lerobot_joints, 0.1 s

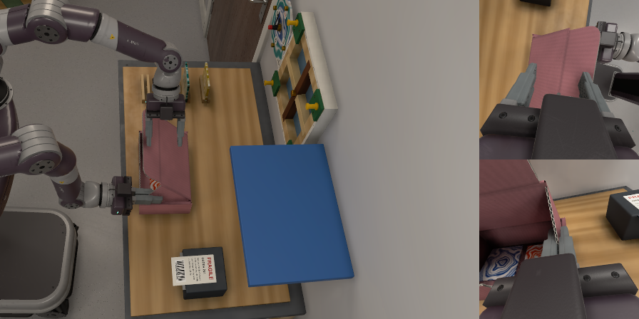R joints -25 22 65 90 20 -77 -2, 527 -54 960, 98 9 -17, 9 -100 2, 6. L joints -2 21 31 63 -144 -66 81, 534 50 1092, 4 -54 -84, -100 -7 -1, 69. Torso joints 720. Base. Camera 489 -638 2265, 18 47 -86, 98 -3 19
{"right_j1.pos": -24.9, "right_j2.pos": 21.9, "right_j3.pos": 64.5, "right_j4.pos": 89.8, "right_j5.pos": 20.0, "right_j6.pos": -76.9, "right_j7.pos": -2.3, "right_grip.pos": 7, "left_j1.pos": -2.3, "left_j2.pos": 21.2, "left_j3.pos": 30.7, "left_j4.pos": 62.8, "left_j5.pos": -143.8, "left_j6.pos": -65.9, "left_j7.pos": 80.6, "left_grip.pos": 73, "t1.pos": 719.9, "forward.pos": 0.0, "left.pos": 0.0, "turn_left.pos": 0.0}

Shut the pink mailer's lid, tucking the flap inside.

{"right_j1.pos": -24.7, "right_j2.pos": 22.1, "right_j3.pos": 64.3, "right_j4.pos": 89.6, "right_j5.pos": 19.8, "right_j6.pos": -76.8, "right_j7.pos": -2.0, "right_grip.pos": 6, "left_j1.pos": -2.5, "left_j2.pos": 19.0, "left_j3.pos": 33.6, "left_j4.pos": 66.3, "left_j5.pos": -142.6, "left_j6.pos": -62.6, "left_j7.pos": 78.1, "left_grip.pos": 73, "t1.pos": 719.7, "forward.pos": 0.1, "left.pos": 0.1, "turn_left.pos": 0.0}
